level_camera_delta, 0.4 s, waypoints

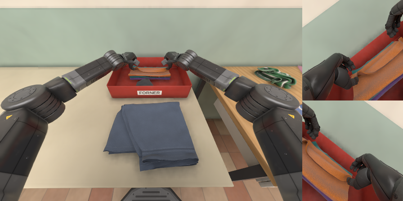R 103 337 624, -16 87 46, -19 -49 85, 26, tips 15 26 124, 21 68 125, 4 67 125, -13 68 121, -28 70 109. L -111 339 623, 15 87 46, -18 48 -86, 27, tips 15 -26 124, 21 -68 125, 4 -68 125, -13 -68 122, -28 -70 110. Base. Head 0 34. Camera 417, 0 74 67, 100 0 0

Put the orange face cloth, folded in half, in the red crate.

R501427488507501502499t500500500i500500500m500500500r500501501l500500500 L500427488508501499500t500500500i500499500m500500500r500500500l499500500 B500500500 E500500
